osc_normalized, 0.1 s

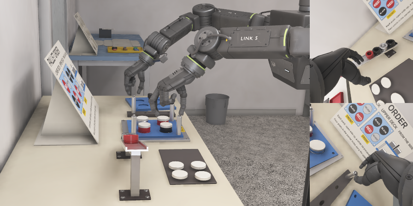R 598 -195 94, 0 0 -100, 97 26 0, 14, tips 13 20 104, 13 59 105, 5 36 62, -8 34 55, -18 33 50. L 542 306 166, 0 0 -100, -100 0 0, 49, tips 12 -8 105, 20 -70 105, 5 -70 105, -8 -34 55, -18 -33 50. Camera 706 1355 476, -12 -96 -26, -99 11 3

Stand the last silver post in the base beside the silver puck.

[0.004, 0.002, -0.032, 0.000, 0.000, 0.000, 0.65, 0.000, 0.000, 0.000, 0.000, 0.000, 0.000, 0.000, 0.000, 0.000, 0.000, 0.000, 0.000, 0.000, 0.000, 0.000, 0.000, 0.000, 0.000, 0.000, 0.000, 0.000, -0.23, 0.000, 0.000, 0.000, 0.000, 0.000, 0.000, 0.000, 0.000, 0.000, 0.000, 0.000, 0.000, 0.000, 0.000, 0.000]
